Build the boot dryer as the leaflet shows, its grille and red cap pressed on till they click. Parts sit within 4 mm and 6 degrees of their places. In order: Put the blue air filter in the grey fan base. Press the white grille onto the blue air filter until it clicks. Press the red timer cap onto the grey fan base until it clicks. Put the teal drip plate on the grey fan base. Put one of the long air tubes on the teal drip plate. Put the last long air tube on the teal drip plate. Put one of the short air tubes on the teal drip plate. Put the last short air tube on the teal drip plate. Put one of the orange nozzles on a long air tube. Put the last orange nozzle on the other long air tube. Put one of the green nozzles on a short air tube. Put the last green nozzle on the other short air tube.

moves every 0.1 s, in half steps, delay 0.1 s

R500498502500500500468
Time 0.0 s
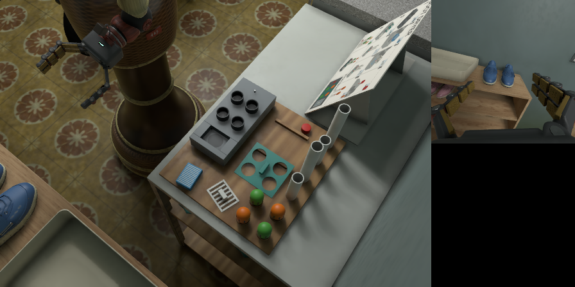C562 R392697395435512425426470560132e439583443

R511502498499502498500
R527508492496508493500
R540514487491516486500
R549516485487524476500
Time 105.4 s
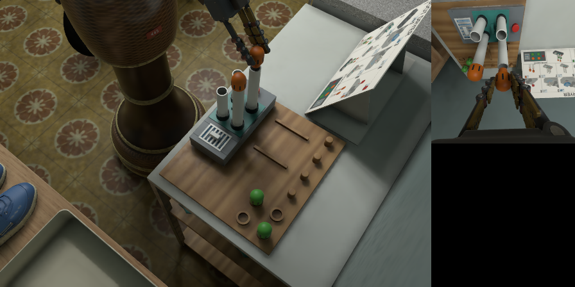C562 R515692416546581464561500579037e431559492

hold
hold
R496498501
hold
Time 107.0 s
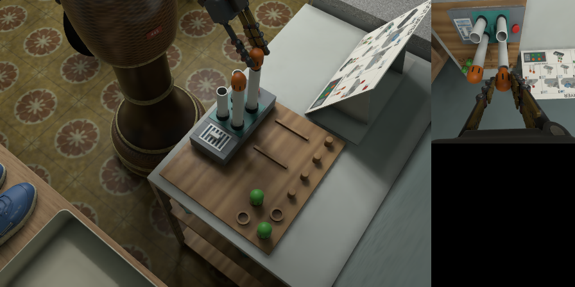C562 R515693416546581465561500580037e432560492

R496516501
R496520501
R496520499
R498516501
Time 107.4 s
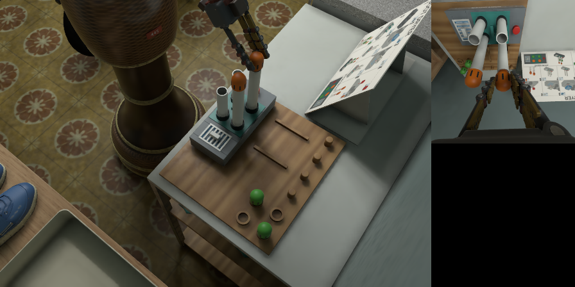C562 R515697416546581465560500580037e432564492

R498508501
hold
hold
hold
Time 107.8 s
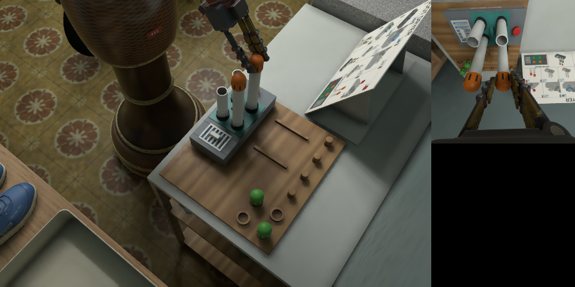C562 R515698416546581465560500580037e432565492

R496500499500500500512
R496498501
hold
hold
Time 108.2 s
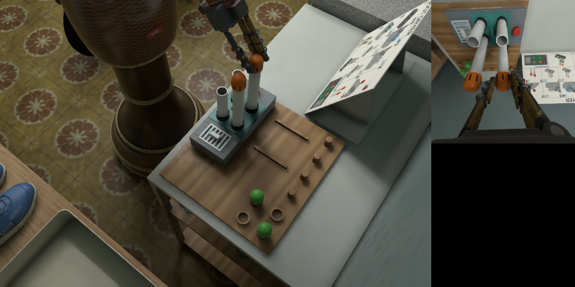C562 R515699416546581465560501580042e432565492

hold
hold
hold
hold
R498474500
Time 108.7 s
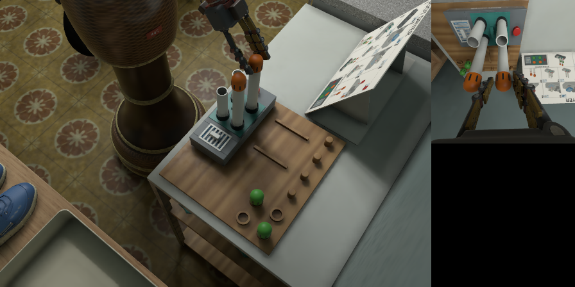C562 R515698416546581465560501580049e431565492

R498450500
R497426493
R493424484500500500503
R496436456
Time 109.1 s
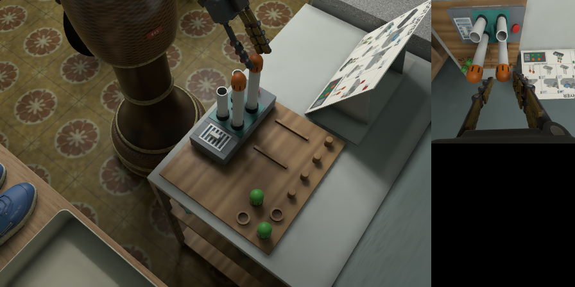C562 R515688415546581464560501580049e431554492

R494462429502502500500
R495498405
R493526396500504500500
R491550399500504500500
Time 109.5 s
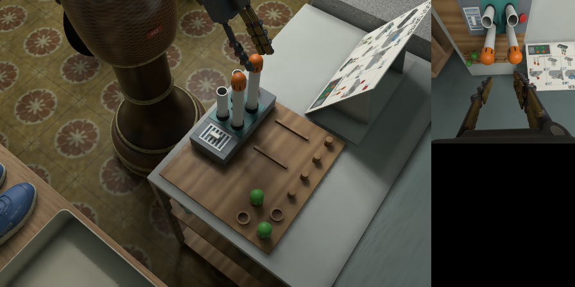C562 R515684400546582465561500579052e436554481

R486558409
R485568416498504500500
R484574420498504500500
R482582426498504501500
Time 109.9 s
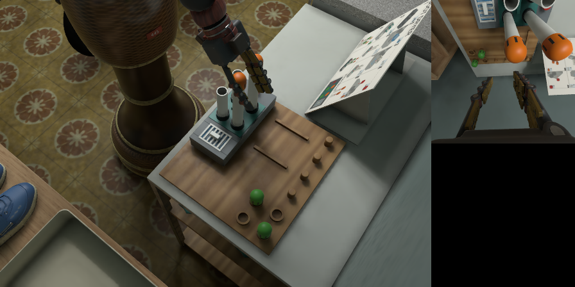C562 R513697381544582464563500578052e441567467

R480586428
R479590433500504500500
R478590435500504500500
R482592438
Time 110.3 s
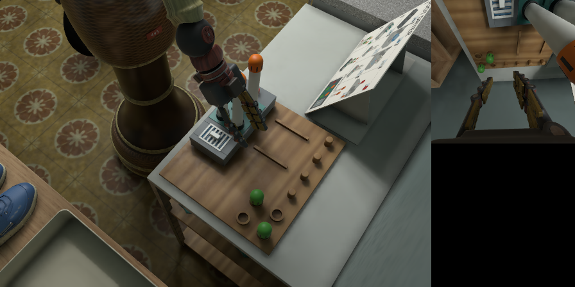C562 R509716366543583464564499576052e443584454

R485592441498504500500
R493590449
R502582455
R507562469
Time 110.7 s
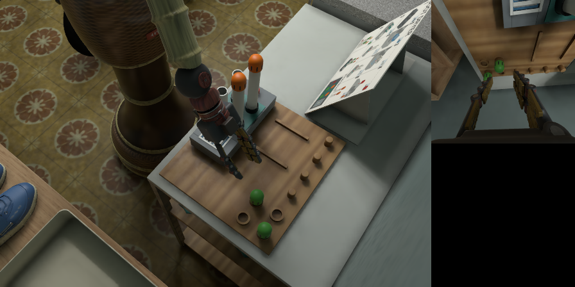C562 R507738353542583464566499575052e445602444

R508538481
R506514493
hold
R501498504
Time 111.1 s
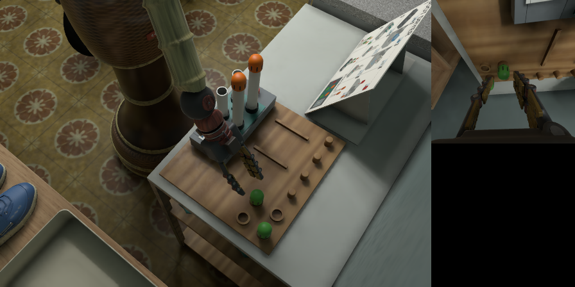C562 R509744350542583463566500575052e446609442

hold
hold
hold
R498496501
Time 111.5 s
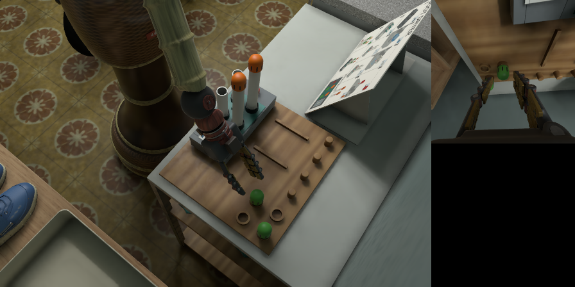C562 R509744350542583463566500575052e447609441

hold
hold
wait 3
R501496504
hold
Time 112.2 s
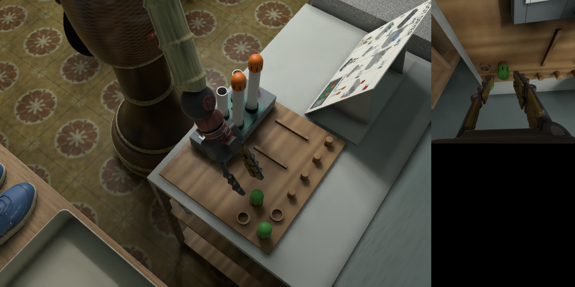C562 R509744350542583463566500575052e447609442

hold
hold
R505514497500502500500
R512532493
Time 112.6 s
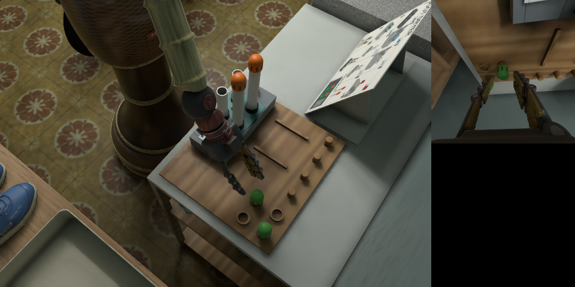C562 R509744350542583463566500575052e447610441

R520550484
R525552479
R521542482
R513526489500500500479
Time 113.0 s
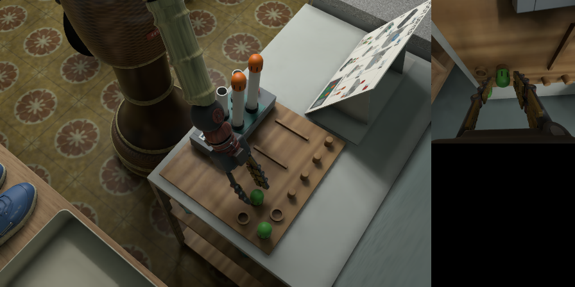C562 R514756346542583463566500575052e451620436

R505508495
R500500500
hold
hold
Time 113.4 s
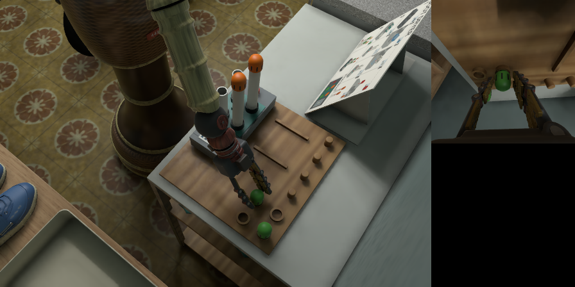C562 R515757345542583463567500575043e452621435

hold
hold
R499498504
hold
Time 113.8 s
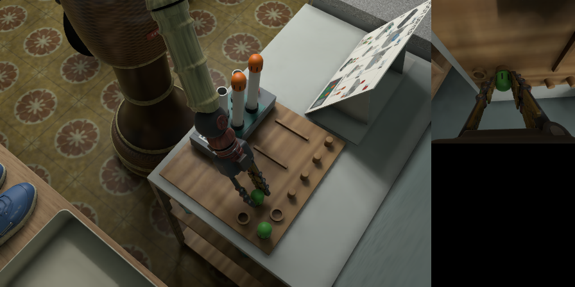C562 R515757345542583463567500575037e452622435

R499498504500500500490
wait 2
R497476503
R497450505
R494418509
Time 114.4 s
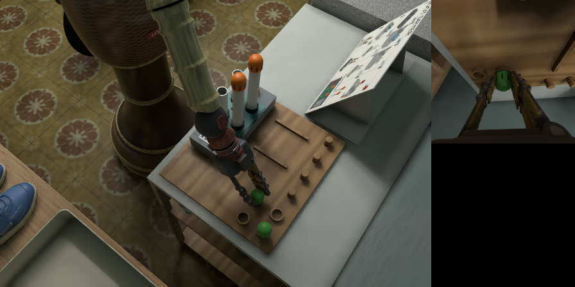C562 R515755345542583463567500575037e452618436

R483404521
R466402539
R452410557
R445420569
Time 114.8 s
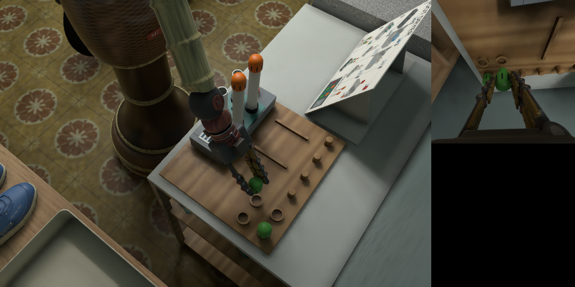C562 R511737350542583463567500575037e446601444

R442428575
R443434579
R442436581
R444438583
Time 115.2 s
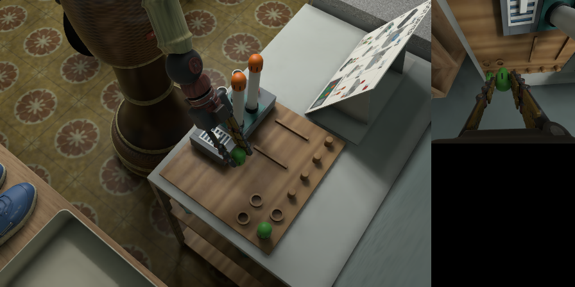C562 R499722365542583463567500575037e436587460

R447440586
R450442591
R455444594
R463448598
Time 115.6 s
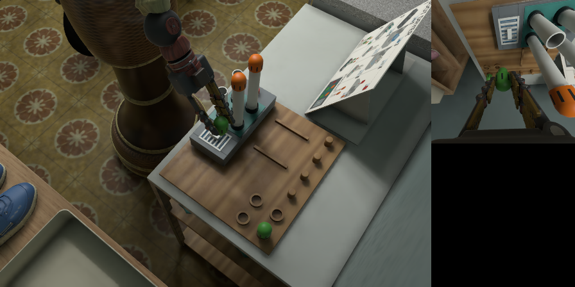C562 R489710383542583462567500575037e427575478

R475452601
R492466597
R513480585
R535508563e511490515
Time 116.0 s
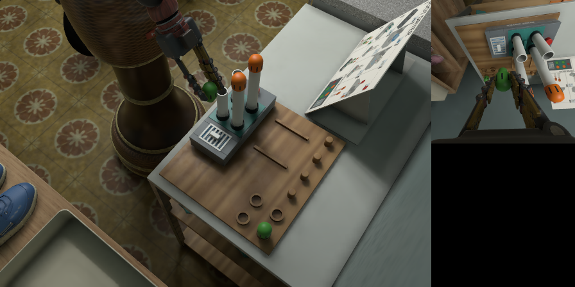C562 R485702402542583462567500574037e421568493

R544528541e522510495
R532540520
R515532508
R501514504
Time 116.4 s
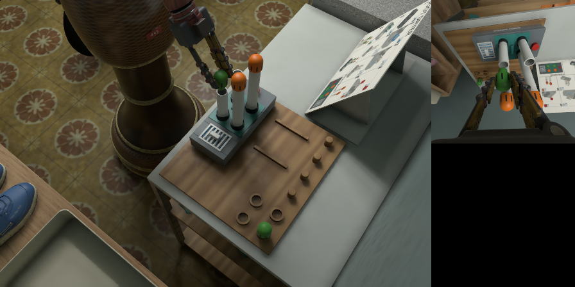C562 R493708410541583463567500575037e425572492

R495502503
hold
hold
hold
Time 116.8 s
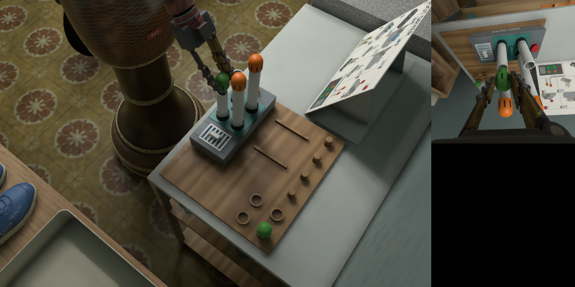C562 R493709410542583463566500575037e424573493

hold
R498498501
hold
hold
